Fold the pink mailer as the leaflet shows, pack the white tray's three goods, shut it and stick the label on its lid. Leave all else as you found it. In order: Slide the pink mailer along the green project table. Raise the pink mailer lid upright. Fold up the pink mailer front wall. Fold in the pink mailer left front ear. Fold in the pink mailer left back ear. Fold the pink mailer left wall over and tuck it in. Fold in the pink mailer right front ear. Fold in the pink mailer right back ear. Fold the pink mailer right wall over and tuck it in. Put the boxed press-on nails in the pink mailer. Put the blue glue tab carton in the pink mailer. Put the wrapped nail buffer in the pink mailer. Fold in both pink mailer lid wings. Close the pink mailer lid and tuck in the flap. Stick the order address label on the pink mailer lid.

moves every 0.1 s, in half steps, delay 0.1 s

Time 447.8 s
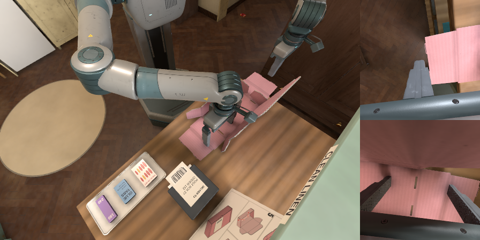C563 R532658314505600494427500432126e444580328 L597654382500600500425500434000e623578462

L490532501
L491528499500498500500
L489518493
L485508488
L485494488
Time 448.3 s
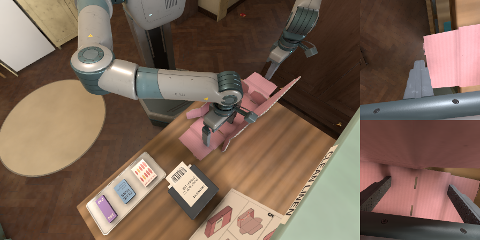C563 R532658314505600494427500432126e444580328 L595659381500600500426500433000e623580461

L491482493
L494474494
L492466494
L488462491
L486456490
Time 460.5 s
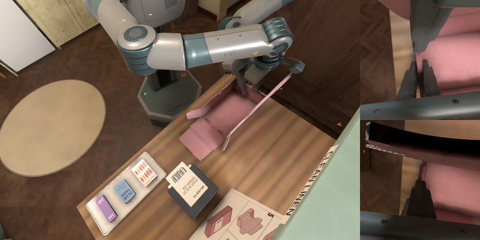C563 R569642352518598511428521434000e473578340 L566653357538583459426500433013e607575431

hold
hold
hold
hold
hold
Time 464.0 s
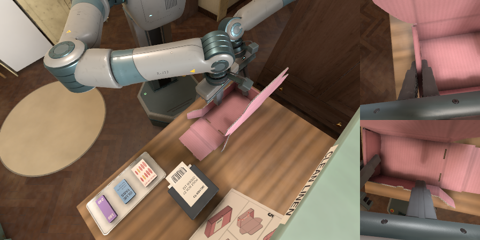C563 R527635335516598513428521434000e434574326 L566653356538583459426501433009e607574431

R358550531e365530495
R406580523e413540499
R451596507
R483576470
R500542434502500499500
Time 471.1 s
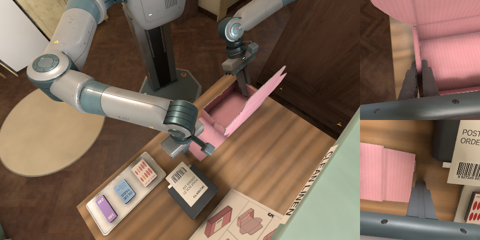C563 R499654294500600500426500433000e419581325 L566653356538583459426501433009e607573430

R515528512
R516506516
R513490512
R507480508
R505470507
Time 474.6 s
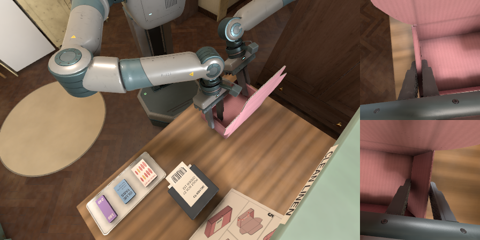C563 R529653322521595477426500433040e432579326 L566653356538583459426500433009e607573430

R489506500468498471493e454524495
R488504496
R490502495
hold
hold
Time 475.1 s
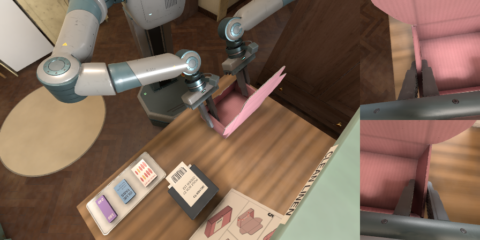C563 R528654322538583460426501432024e422583325 L566653356537583459426500433009e607574431

R494500496499502503500
R494500496499502503485
hold
hold
hold
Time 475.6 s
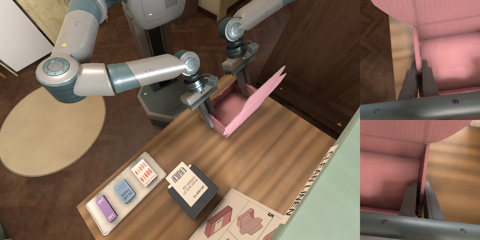C563 R527655321538583459426501433012e422583325 L566653356537583459426500433009e607574431

R498498501501500502496
hold
hold
hold
hold
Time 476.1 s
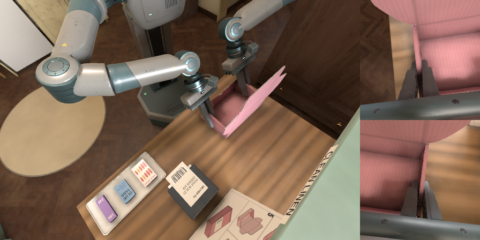C563 R527655321537584459426500433010e422583325 L566653356537583459426501433009e607573431

hold
hold
hold
hold
hold
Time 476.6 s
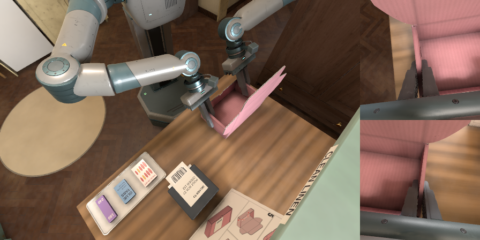C563 R527655321537584459426500433009e422583325 L566653356538583459426501433009e607573431

hold
hold
hold
L501500502500500500523
hold
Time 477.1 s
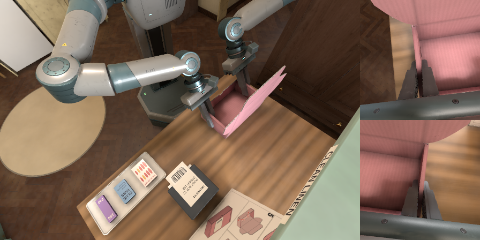C563 R527655321537584459426500433009e422583325 L566653356538583459426501433009e607573431

hold
hold
L498496501
L497472503509498507500
L495438504519498519500
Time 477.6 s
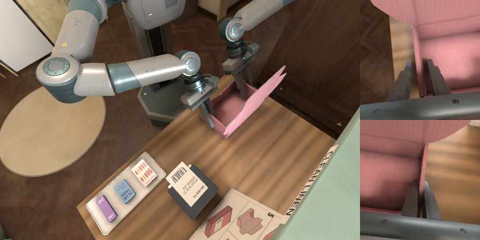C563 R527655321537584459426500433009e422583325 L566654356537583459426501433032e607574431

L494402502532498529500
L492382494538500535500
L473398467539500539500
L453432434539500539500
L435466406537500538491
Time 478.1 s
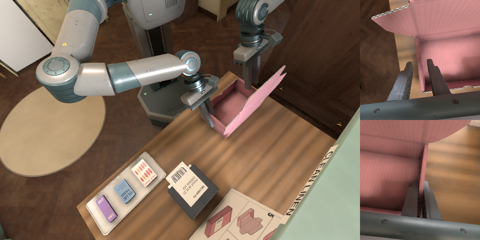C563 R527654321537584459426500433009e422583325 L565637355522595478426501432032e607563433

L416488390527502535500
L401496382515502531487
L390500382498500524500
L388506387488500519490
L396510397482500515500
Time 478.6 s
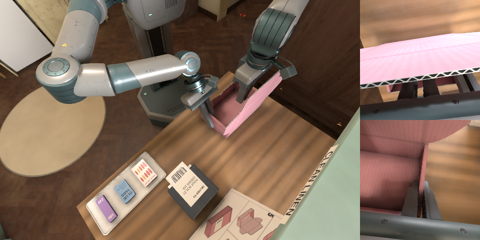C563 R527655321537584459426500433009e422583325 L551633335499600496426497433010e589566412

L414520414482500510500
L444538443
L470552470491500503500e478534480
L490552491
L498542501
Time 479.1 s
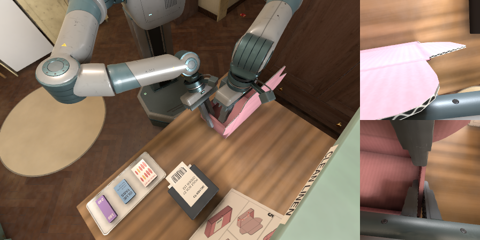C563 R527655321537584460426500433009e422583325 L532638317490599488427485434000e576572402

L504534505
L505536509
L508544510
L508548510
L508546510
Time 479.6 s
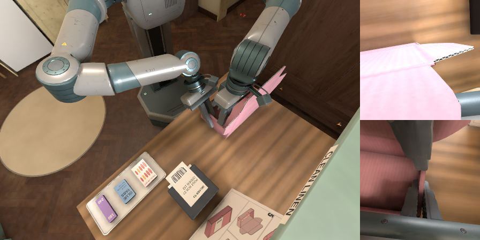C563 R527655321537584459426500433009e422583325 L532642317489598485427482434000e578574403

hold
hold
R501496502499500498524 L501510510504500494510
R501490502502500499500 L497474516504498494506
R499460504510498509500 L493438541503490497500
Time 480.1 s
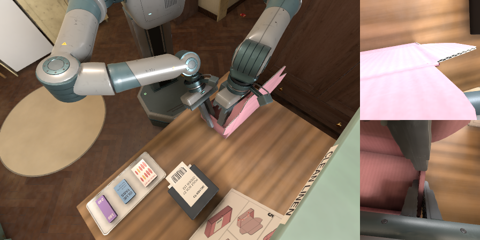C563 R527655321537584459426500433011e422583325 L533642317488598485427481434010e579575403

R495422504520498521500 L504410577499476498500
R491384505530498530500 L534408613496448501500
R485372501535498532508 L564430634495420504500
R452398472534498530500 L591448642496398508500e610448618
R412434436528498524509 L604462644497388510510e605454628
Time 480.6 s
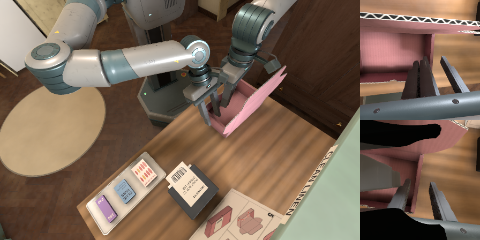C563 R525640321525593472427499432041e425571326 L536629332493598481445480419002e590564414

R373472411524498521500 L616462635497382510500e596458634
R355490401519498517509 L628466627497380510520e583466632
R349496398519498517500 L642468613496382508500
R351500396517498517510e423510504 L654472600496384508514
R351504396517498517500e438506505 L663474589496386508500
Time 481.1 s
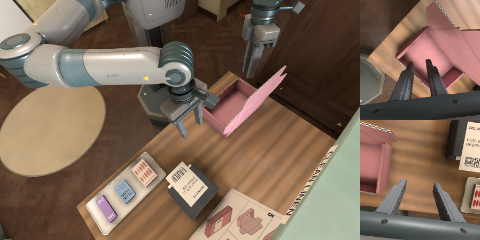C563 R505632306512598488428500431059e411568326 L557622356503597476514476404027e610556441

R353510397514500516500 L663474582496390508509
R360526405511500513500 L645478574496402506500
R372542414508500510500 L618480562498420505500
R390554429 L576488541499446503500
R408556439 L542492521
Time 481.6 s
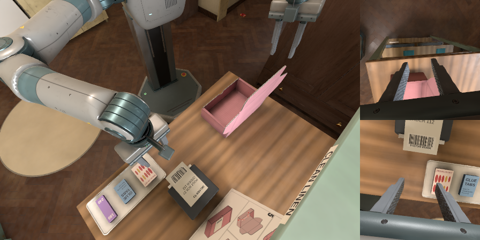C563 R474636284502600500428501430069e398571327 L591617374515597480581477446050e619555463

R437542461e478518504
hold
hold
R496500501
hold
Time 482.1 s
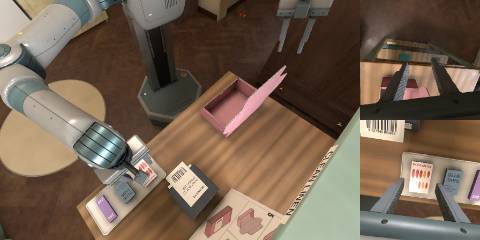C563 R461643276500600500428500430069e393574328 L596616376517597483587477456050e620555466

hold
R502534499
R502564499
R502578499
R502566499
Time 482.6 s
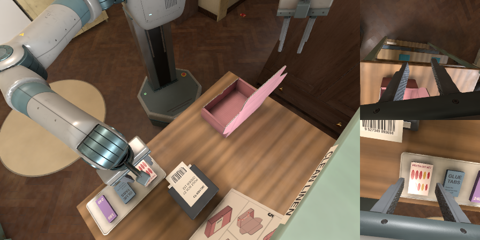C563 R461648275500600500428500430069e393576328 L596616376517597482587477456050e620555466

R501542502
hold
hold
hold
hold
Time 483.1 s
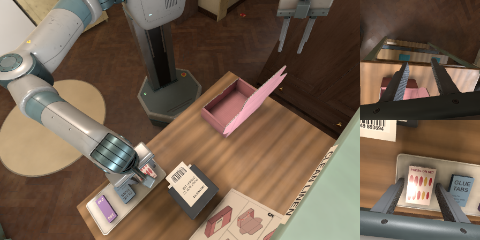C563 R462657275500600500428500430069e394581327 L596616376517597483587477456050e620555466

R499498503500500500497
hold
R499498503500500500497
R501496502500500500497
R501496502500500500497
R501496502500500500497
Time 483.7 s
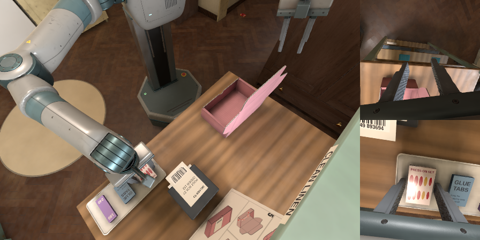C563 R461657275500600500428500430063e394581327 L596616376517597483587477456050e620555466

R499498503500500500497
R499498503500500500497
R499498503500500500497
R499498503500500500497
R500498500500500500497
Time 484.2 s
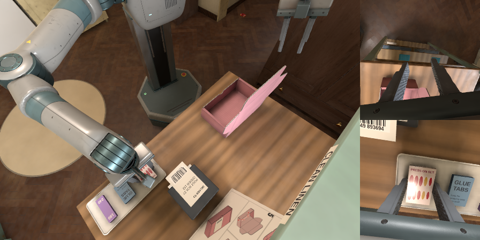C563 R462657275500600500428500430056e394581327 L596616376517597483587477456050e620555466

R500498500500500500497
hold
R499498503498500501497
R499488503
R499472503
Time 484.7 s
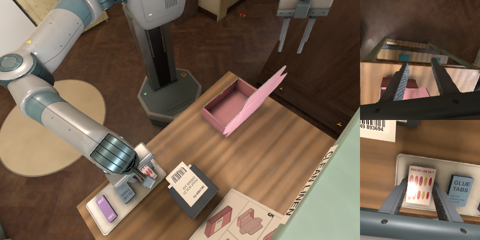C563 R462657275500600500428500430054e394581327 L596616376517597483587477456050e620555466

R499452503
R501440502e508470499
R499446504
R499464504
hold
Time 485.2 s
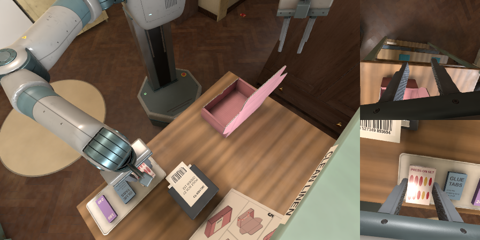C563 R461649275500600500428500430054e394577327 L596616376517597483587477456050e620555465

hold
hold
R503456503 L499498503
R512418511
R549408538
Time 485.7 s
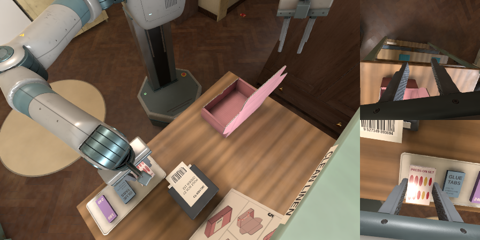C563 R461646275500600500428500430054e394575328 L596616376517597483587477456050e620555465

R589428570500502500500e551464495
R625458596e573472491
R642480607e590482489
R648492613502502499500e603486491
R649498615502502499500
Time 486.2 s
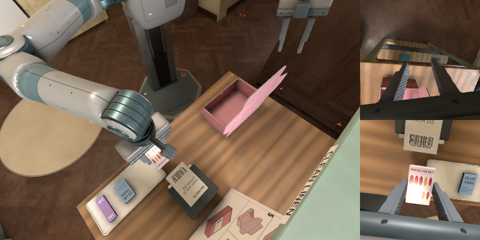C563 R479633288500600499428499431054e403568327 L596616376517597483587477456050e620555465

R647500616502504499500
R647500616
R647500616e633494510
R649500615499502498500e636494518
R649500615499502498500e641492526
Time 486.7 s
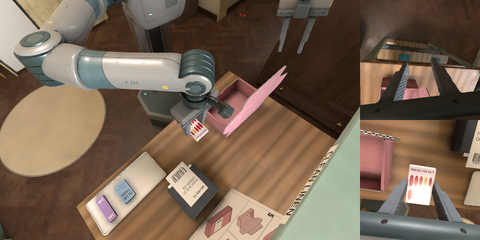C563 R510633311499600500426499432054e426567326 L596616376517597483587477456050e620555465

R649500615e646498535
R646500614502502499500e649502545
R646502612e646504554
R635510605499504498500
R618524594
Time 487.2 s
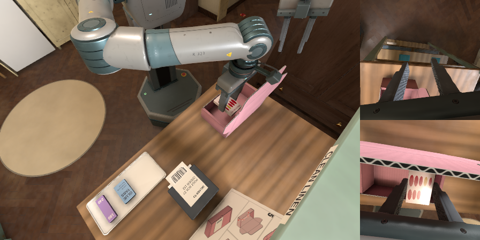C563 R541634334499600500425500433054e456565334 L597616376517597483587477456050e620555466

R581554567499502498500
R545582537
R515598514e524560507
R503596503e509554501
R499578503
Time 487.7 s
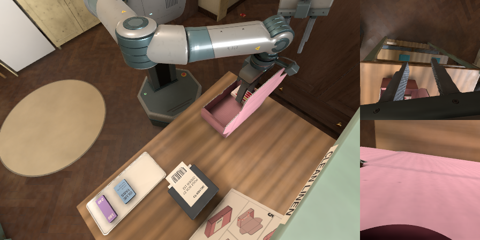C563 R558643346499600500425499434054e473573341 L597616376517597482587477456050e620555465

R497558503
R496532501
R498514501499500498508
hold
hold
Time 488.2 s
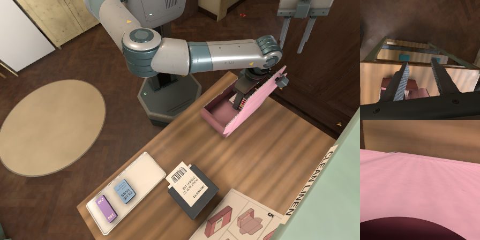C563 R558657346500600500425500434062e473579341 L597616376517597482587477456050e620555466

R496498501500500500500
hold
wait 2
R498460501500500500497
R498420501
R495380498
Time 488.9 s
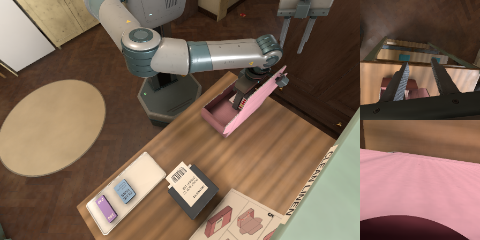C563 R558655346500600500425500434059e473578340 L597616376517597483587477456050e620555465

R481370490e487430500
R444396461e450442479
R403432428500498500500e413462459
R370468402e376486444
R354486388e365500444
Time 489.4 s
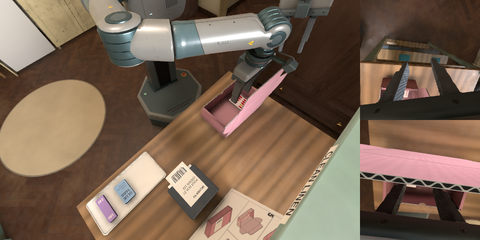C563 R551635341500600499425500434059e466566338 L597616377517597482587477456050e620555465

R349494386500498500500e359508450
R347498386e363508460
R347498386501498502500e364508470
R345498387501498502500e371508478
R345498385501498502500e376512485
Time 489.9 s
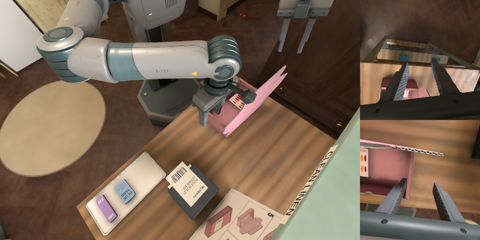C563 R521634318501600500426500433059e436566328 L597616376517597482587477456050e620555466

R345498385e380514491
R347498385500498500500e390512496
R349498384e401512501
R349498386498496501500e410514504
R347498386e422510507
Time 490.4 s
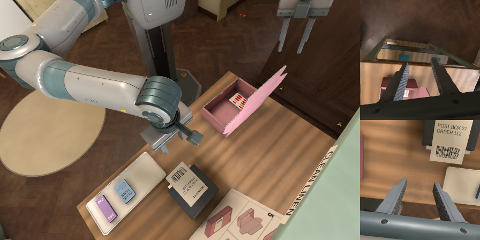C563 R487633292501600501427501432059e410568326 L596616376517597482587477456050e620555466

R347498386e436510506
R349500386498498501500e446508509
R352506389
R361518396498498501500
R397542424
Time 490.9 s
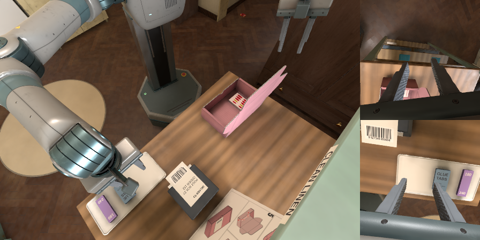C563 R459634270501600500428501430059e396570328 L596616376517597483587477456050e620555466

R440562456
R474554481
R492532496
R498510501
hold
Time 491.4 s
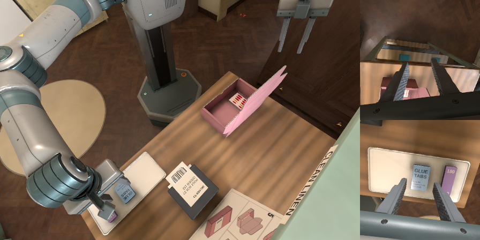C563 R446643260500600500429500430059e393576328 L596616376517597483587477456050e620555466

hold
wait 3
R503496503
hold
hold
R501498504
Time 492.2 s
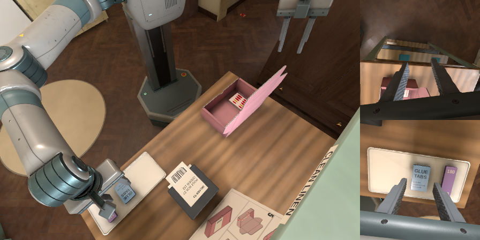C563 R446644260500600500428500430059e393576328 L596616376517597483587477456050e620555466

hold
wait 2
R497532503
R496562501501498502500e513528495
R494576502e513530495
R498566501e515530495
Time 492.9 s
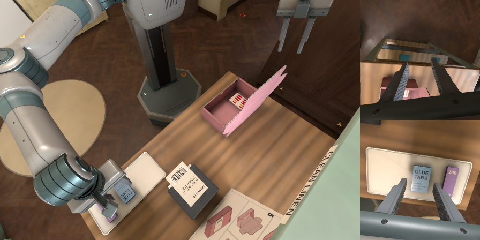C563 R446648260500600500429500430059e393578328 L596616376517597483587477456050e620555466

R497542503500500500500e509522497
hold
hold
hold
hold
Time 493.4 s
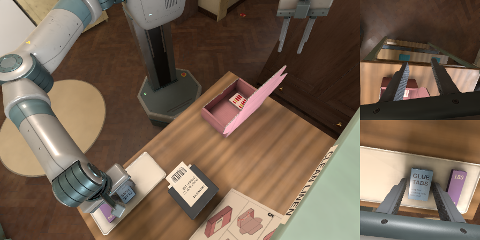C563 R445657260499600500429500430059e393581327 L596616376517597483587477456050e620555466

R501498502500500500497
hold
R501496502500500500497
R499496503500500500497
R499496503500500500497
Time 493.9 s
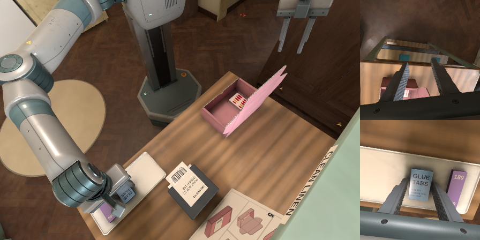C563 R446657260499600500429500430053e393581327 L596616376517597483587477456050e620555466

R499498503500500500497
R501498502500500500497
R501498502500500500497
R501498502500500500497
R499498503498500501497
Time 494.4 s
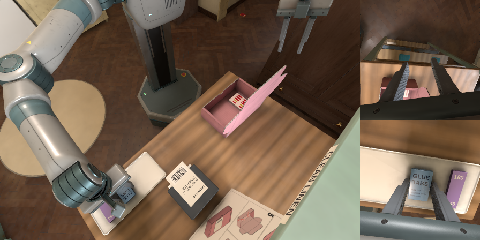C563 R446657260499600501429500430046e394581327 L596616376517597483587477456050e620555466

R499496504498500501497
hold
R499488503500500500497
R501470502
R501452502
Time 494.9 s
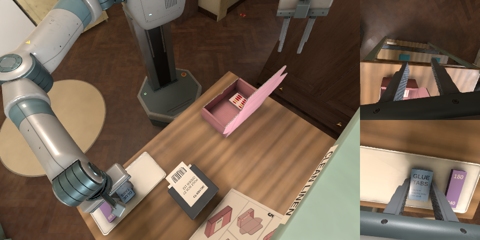C563 R445656260499600500429500430044e393581327 L596616376517597483587477456050e620555466

R501440502
R499446503
R499464503500500500497
hold
hold
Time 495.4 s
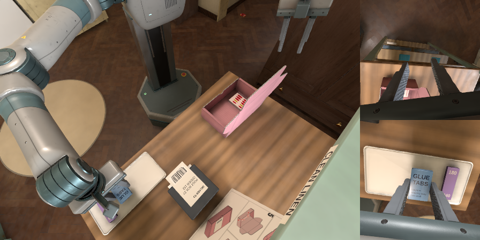C563 R445647260499600500429500430044e393578328 L596616376517597483587477456050e620555466

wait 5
R499498504
hold
hold
hold
R502454506
R513416512e515462499
R553406541e518450502
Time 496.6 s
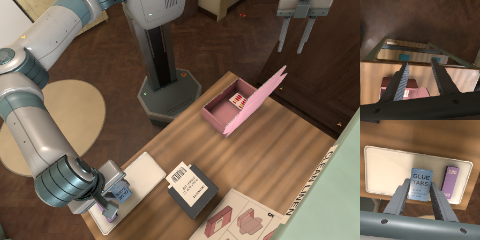C563 R445646260499600500429500430044e393577328 L596616376517597483587477456050e620555466

R594426575500502500500
R628458603
R644482614500504500500
R650494619e568494489
R651500621e580488491
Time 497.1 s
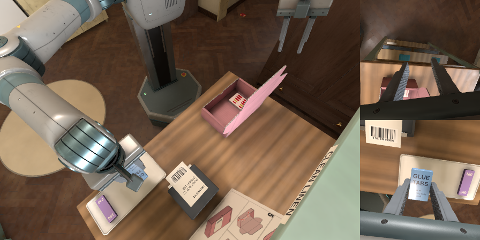C563 R461633272499600500428499430044e397570327 L596616376517597483587477456050e620555466

R652500622502502499500
R652500622
R652500622502504499500
R652500622e620494502
R651500621e626494508
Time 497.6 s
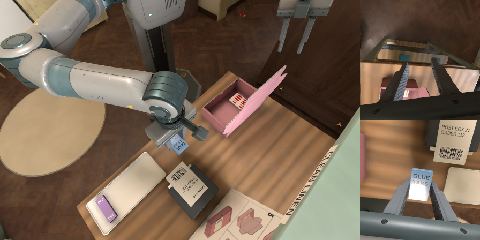C563 R492633295499600500427499432044e415567326 L596616376517597483587477456050e620555465

R651500621501502497500e637492515
R651500621e638496523
R651502621499502498500e643500532
R643508615499504498500e643506538
R628520603e634512542
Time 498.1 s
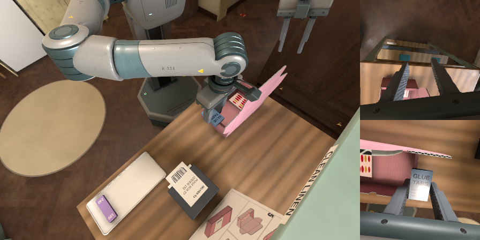C563 R527633322499600500426500433044e442566329 L597616376517597483587477456050e620555466

R590550574
R551580543
R519600519
R502600506
R499584503
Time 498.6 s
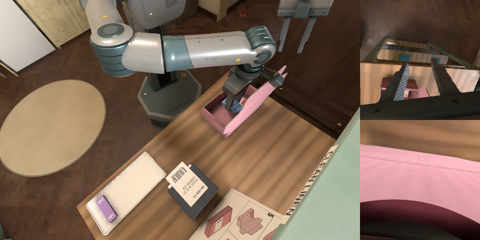C563 R545645336499600500425499434044e460572334 L597616376517597482587477456050e620555465

R497560503e506536500
R499534503
R496516501500500500508
hold
hold
